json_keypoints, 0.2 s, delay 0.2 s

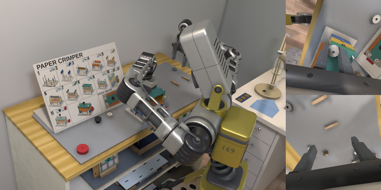R 359 -518 169, 0 1 -100, -86 51 0, 80. L 387 -124 132, 0 0 -100, 99 -14 0, 22. Base. Camera -97 1053 1016, 31 -77 -56, -89 -44 10
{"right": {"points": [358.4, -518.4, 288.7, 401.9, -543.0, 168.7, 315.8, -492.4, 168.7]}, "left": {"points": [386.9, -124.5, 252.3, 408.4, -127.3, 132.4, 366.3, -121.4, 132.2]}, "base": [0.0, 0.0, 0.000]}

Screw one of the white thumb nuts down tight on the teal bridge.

{"right": {"points": [358.2, -518.1, 288.9, 401.7, -542.7, 168.9, 315.6, -492.2, 168.9]}, "left": {"points": [387.1, -124.0, 252.3, 392.6, -133.1, 132.4, 382.2, -115.5, 132.3]}, "base": [-0.1, 0.0, 0.000]}
